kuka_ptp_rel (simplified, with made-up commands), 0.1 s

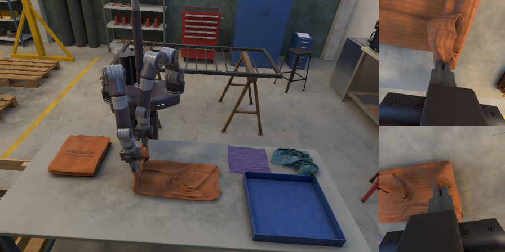R joints 0 50 4 105 22 16 6, 485 -171 990, 10 10 -99, -45 -88 -14, 4. L joints -47 27 41 93 -1 19 20, 304 -72 987, 0 0 -100, -46 -89 0, 4. Torso joints 863. Base. Camera 1447 -292 1952, -75 32 -58, 37 93 5

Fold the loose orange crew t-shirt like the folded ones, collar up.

R: PTP_REL {A1 -0.97, A2 -0.81, A3 -0.62, A4 -0.18, A5 -0.10, A6 1.25, A7 1.25}
R: GRIP(0.0)
L: PTP_REL {A1 1.63, A2 -1.89, A3 -0.23, A4 1.46, A5 0.02, A6 0.67, A7 -1.65}
L: GRIP(6.0)
